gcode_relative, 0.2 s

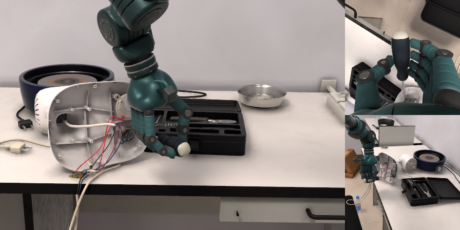R 405 397 117, 2 -35 -93, -44 84 -32, 24, tips 0 -23 145, 35 18 146, 12 19 146, -12 18 146, -35 16 146. Camera -571 403 510, 94 -1 -33, 0 -100 2

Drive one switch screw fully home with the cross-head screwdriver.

G91 G1 X1.4 Y0.3 Z0.3 A0.0 B0.0 C0.0 S9.2
